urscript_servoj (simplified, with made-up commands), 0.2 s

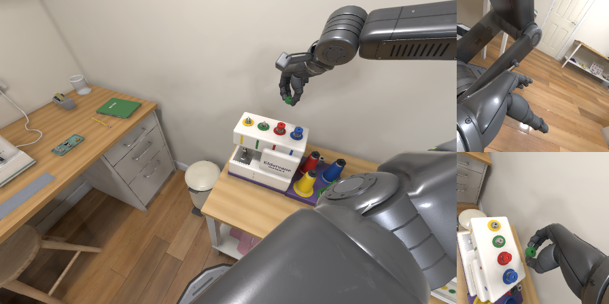R joints 30 124 -31 127 82 -54 49, 323 -487 1110, -6 -13 -99, 94 -35 0, 19, tips 15 30 123, 23 64 125, 6 65 125, -10 43 56, -22 42 51. L joints -2 18 -26 31 41 -94 -107, -83 334 539, -77 44 -47, 51 86 -3, 96, tips 15 12 123, 21 -106 124, 4 -106 125, -13 -107 122, -28 -104 102. Torso joints 331. Base. Head -37 49. Camera 58 -49 1419, 51 -40 -76, -61 -80 1
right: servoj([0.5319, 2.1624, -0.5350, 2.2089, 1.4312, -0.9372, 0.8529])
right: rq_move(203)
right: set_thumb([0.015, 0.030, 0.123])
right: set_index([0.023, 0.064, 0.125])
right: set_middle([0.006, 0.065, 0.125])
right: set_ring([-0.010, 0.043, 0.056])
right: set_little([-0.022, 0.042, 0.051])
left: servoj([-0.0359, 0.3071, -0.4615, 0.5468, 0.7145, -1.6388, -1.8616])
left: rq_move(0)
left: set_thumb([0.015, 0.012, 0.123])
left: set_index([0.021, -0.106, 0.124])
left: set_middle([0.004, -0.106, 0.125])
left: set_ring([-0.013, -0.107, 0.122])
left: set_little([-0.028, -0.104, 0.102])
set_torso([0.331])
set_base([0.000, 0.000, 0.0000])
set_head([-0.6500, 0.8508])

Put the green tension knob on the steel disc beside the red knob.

right: servoj([0.5383, 2.1089, -0.5310, 2.1954, 1.4697, -0.8792, 0.6694])
right: rq_move(243)
right: set_thumb([0.016, 0.047, 0.118])
right: set_index([0.023, 0.056, 0.123])
right: set_middle([0.006, 0.055, 0.121])
right: set_little([-0.021, 0.041, 0.051])
set_base([0.000, 0.000, 0.0002])
